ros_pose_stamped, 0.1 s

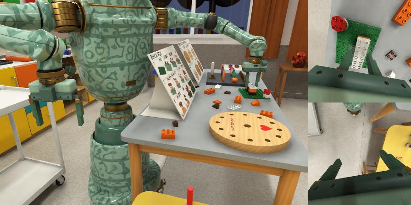R 334 -388 852, -1 0 -100, 68 74 0, 110. L 469 587 798, -1 1 -100, -79 -61 0, 41. Base. Camera 924 -548 1110, -70 63 -35, 67 74 -1
right_pose: {position: {x: 0.3340, y: -0.3876, z: 0.8517}, orientation: {x: -0.364, y: -0.932, z: 0.000, w: 0.004}}
right_gripper: {position: 0.1100}
left_pose: {position: {x: 0.4693, y: 0.5873, z: 0.7976}, orientation: {x: -0.898, y: 0.440, z: 0.004, w: 0.001}}
left_gripper: {position: 0.0406}
base: {forward: 0.0000, left: 0.0000, turn_left: 0.000}

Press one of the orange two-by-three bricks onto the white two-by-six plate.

right_pose: {position: {x: 0.3340, y: -0.3878, z: 0.8514}, orientation: {x: -0.364, y: -0.932, z: 0.000, w: 0.004}}
left_pose: {position: {x: 0.4695, y: 0.5815, z: 0.8150}, orientation: {x: -0.900, y: 0.436, z: 0.004, w: 0.001}}
left_gripper: {position: 0.0476}
base: {forward: 0.0000, left: 0.0001, turn_left: 0.000}
